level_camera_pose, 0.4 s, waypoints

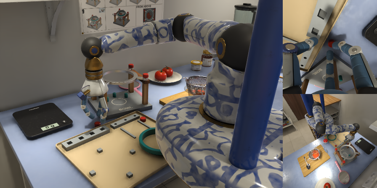R -159 470 838, 0 100 0, -65 0 76, 30, tips 0 -39 147, 13 7 147, -13 8 147. Base. Camera 526, 1 42 91, 100 -1 0
R460617459500600500435500576030t500500500i500500500m500500500 B500500500

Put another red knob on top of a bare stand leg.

R460618460501600500427500568029m501499500
